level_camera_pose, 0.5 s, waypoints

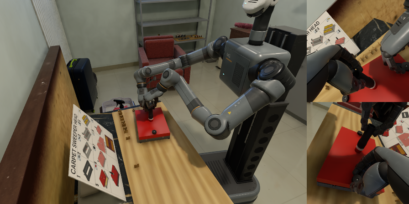R -52 670 932, 20 98 -2, -9 0 -100, 17, tips 17 28 123, 25 61 124, 6 61 124, -14 43 56. L -32 592 823, -2 100 1, 97 2 25, 17, tips 17 -30 123, 25 -63 125, 6 -63 124, -14 -43 56. Base. Camera 748, -2 56 83, 100 3 0
R487668483520598498491500400017t500500500i500500500m500500500r500500500 L492648456498600501597502525017t500500500i500500500m500500500r500500500 B500500500

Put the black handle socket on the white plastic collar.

R487667483520598498491500400002t501509498i500496499m500493497 L492648455501600503561502421001t502485496i499508498m500506498
